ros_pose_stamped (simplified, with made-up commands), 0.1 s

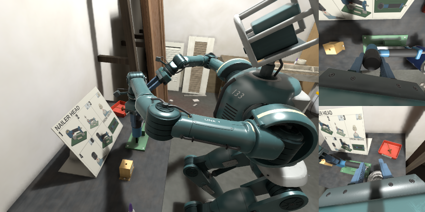R 465 -256 845, 71 24 -67, 33 -94 1, 40. L 490 -37 773, 0 0 -100, -28 -96 0, 45. Base. Camera 340 617 1271, 6 -85 -52, -99 -11 5
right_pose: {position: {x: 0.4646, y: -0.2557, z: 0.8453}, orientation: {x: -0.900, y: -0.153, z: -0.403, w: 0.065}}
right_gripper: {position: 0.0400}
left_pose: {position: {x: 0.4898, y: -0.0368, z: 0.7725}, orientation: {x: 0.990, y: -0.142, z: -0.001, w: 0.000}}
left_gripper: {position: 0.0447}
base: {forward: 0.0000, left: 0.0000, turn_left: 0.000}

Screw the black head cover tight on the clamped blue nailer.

right_pose: {position: {x: 0.4645, y: -0.2558, z: 0.8451}, orientation: {x: -0.900, y: -0.153, z: -0.403, w: 0.065}}
left_pose: {position: {x: 0.4898, y: -0.0369, z: 0.7726}, orientation: {x: 0.987, y: -0.159, z: -0.001, w: 0.000}}
left_gripper: {position: 0.0707}
base: {forward: 0.0000, left: 0.0001, turn_left: 0.000}
